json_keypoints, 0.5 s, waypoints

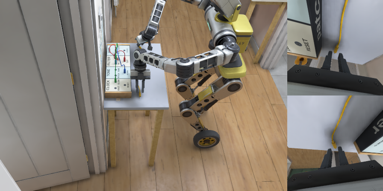R 494 -133 37, 24 -44 -87, 87 49 0, 20. L 517 277 38, -1 50 -87, -100 -1 0, 20. Base. Camera 636 1367 1293, -8 -64 -76, -100 6 6
{"right": {"points": [464.7, -80.3, 141.3, 476.1, -142.5, 37.4, 511.3, -122.9, 37.3]}, "left": {"points": [517.8, 216.7, 141.4, 496.5, 276.5, 37.6, 537.0, 276.9, 37.5]}, "base": [0.0, 0.0, 0.000]}

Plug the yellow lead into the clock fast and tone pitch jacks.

{"right": {"points": [465.7, -81.8, 118.1, 476.1, -144.1, 14.1, 511.6, -125.1, 14.0]}, "left": {"points": [516.9, 218.7, 118.0, 495.2, 278.2, 14.1, 535.6, 279.0, 13.9]}, "base": [-0.1, 0.0, 0.000]}
